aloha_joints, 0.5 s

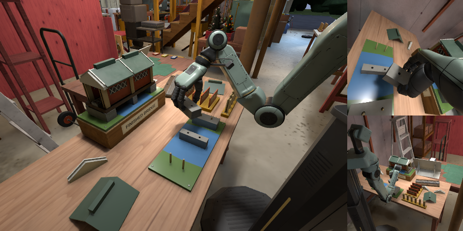R joints -53 10 127 35 -113 -41, 234 396 144, 1 0 -100, -43 90 0, 44, tips 19 23 148, 30 86 150, 8 86 150, -14 52 67. Torso joints 648. Base. Camera -336 515 508, 80 -8 -59, -9 -100 2
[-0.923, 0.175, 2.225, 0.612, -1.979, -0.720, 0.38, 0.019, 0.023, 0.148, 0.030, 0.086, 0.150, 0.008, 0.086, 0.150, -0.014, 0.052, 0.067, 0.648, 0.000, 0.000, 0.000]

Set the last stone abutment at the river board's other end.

[-1.216, 0.194, 2.195, 0.615, -1.968, -0.720, 0.25, 0.022, 0.053, 0.140, 0.029, 0.070, 0.146, 0.007, 0.073, 0.145, -0.014, 0.052, 0.067, 0.648, 0.000, 0.000, 0.000]
